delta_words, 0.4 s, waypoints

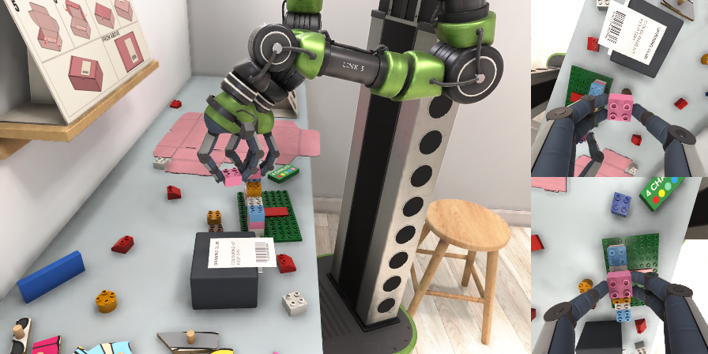R -14 420 761, 2 100 1, 99 -2 11, 25, tips 0 -21 144, 12 21 146, -12 22 146. L -51 359 630, 0 100 0, -94 0 -35, 28, tips 0 23 145, 12 -22 146, -12 -22 147. Base. Camera 1281, 2 50 86, 100 -3 0

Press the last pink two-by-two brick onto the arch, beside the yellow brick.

R left 1 down 23 near 1 tipright 1 close 15t500526488i500477492m500479492 L right 0 close 15t500496499i500503499m500503499
